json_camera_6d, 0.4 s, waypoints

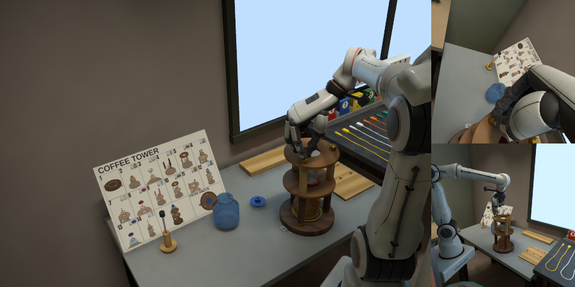R 267 25 1119, 7 86 51, -100 4 6, 0, tips 21 58 176, 33 72 178, 9 72 177, -14 58 85, -30 58 77. Base. Camera 935, -7 -85 -52
{"arm": {"position": [0.267, 0.025, 1.119], "rotation": [-0.036, 0.515, -0.857, -0.997, 0.038, 0.065], "gripper": 0.000, "thumb": [0.021, 0.058, 0.176], "index": [0.033, 0.072, 0.178], "middle": [0.009, 0.072, 0.177], "ring": [-0.014, 0.058, 0.085], "little": [-0.030, 0.058, 0.077]}, "base": [0.000, 0.000, 0.000]}

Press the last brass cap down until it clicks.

{"arm": {"position": [0.267, 0.023, 1.118], "rotation": [-0.035, 0.518, -0.855, -0.997, 0.042, 0.066], "gripper": 0.000, "thumb": [0.022, 0.061, 0.175], "index": [0.033, 0.071, 0.177], "middle": [0.009, 0.072, 0.177], "ring": [-0.014, 0.058, 0.085], "little": [-0.029, 0.057, 0.078]}, "base": [0.000, 0.000, 0.000]}
